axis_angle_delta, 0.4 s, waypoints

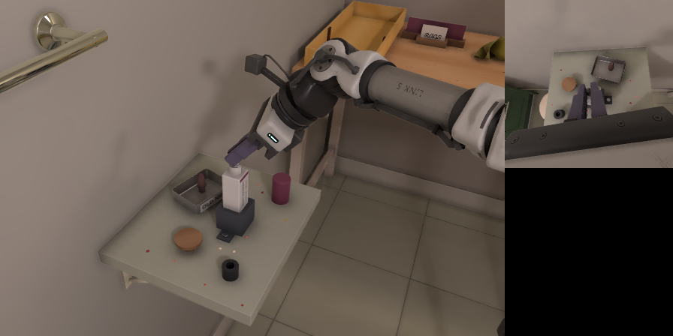R 703 -494 153, 45 -48 -75, -73 -68 1, 8. Camera 1015 13 571, -45 -66 -60, -83 55 2

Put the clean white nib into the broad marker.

position: 0.0 0.0 0.0; rotation: 0.69 0.72 -0.04 0.9; gripper: 2.8
